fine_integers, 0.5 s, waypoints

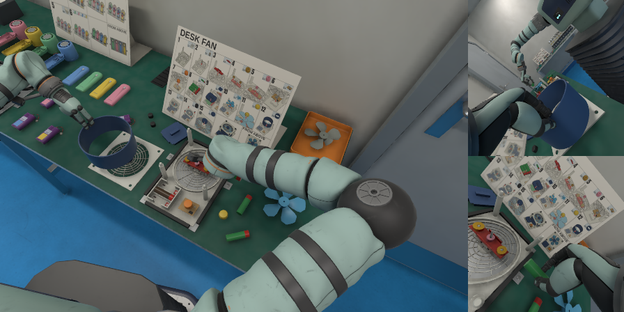R 484 -229 101, -14 4 -99, 95 -28 -14, 3, tips 14 30 103, 14 54 105, 5 37 53. L 541 226 112, -8 -27 -96, 27 92 -29, 0, tips 13 -33 104, 18 -42 105, 3 -43 105. Base. Camera 127 -276 738, 54 7 -84, 19 -98 4
48411,-22860,10095,-24214,-18088,1243,335,1429,2963,10335,1380,5369,10470,497,3748,5286,54131,22566,11235,-4407,-30389,4433,0,1251,-3348,10371,1765,-4160,10497,343,-4316,10455,0,0,0

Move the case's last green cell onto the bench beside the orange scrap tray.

54786,-40299,5724,-24981,-18595,319,0,1587,4631,9665,1587,3630,9796,494,3751,5338,54116,22544,11278,-4408,-30381,4456,0,1822,-6981,8059,1371,-864,7899,431,-2456,9091,7,-4,-1
